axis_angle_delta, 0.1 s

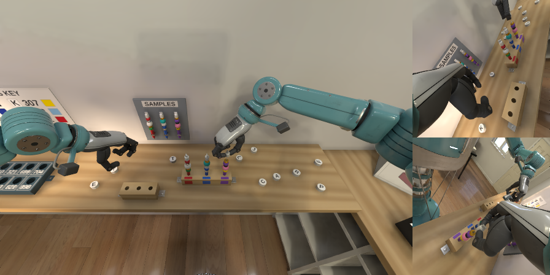R 456 -64 145, 0 0 -100, -34 94 0, 2, tips 18 34 106, 18 58 108, 7 44 63. L 429 249 153, 0 0 -100, -82 58 0, 15, tips 17 -26 107, 17 -68 108, 6 -44 74. Base. Head 0 45. Camera 135 0 547, 71 0 -71, 0 -100 0

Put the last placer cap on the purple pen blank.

right position: 0.1 0.0 -0.6; gripper: 0.0; thumb: 0.0 0.5 -0.2; index: 0.1 -0.6 -0.3; middle: 0.0 0.0 0.0
left position: 0.0 0.0 0.0; gripper: 1.5; thumb: 0.0 0.0 0.0; index: 0.0 0.1 0.0; middle: 0.0 0.0 0.0
base: 0.0 0.0 0.0
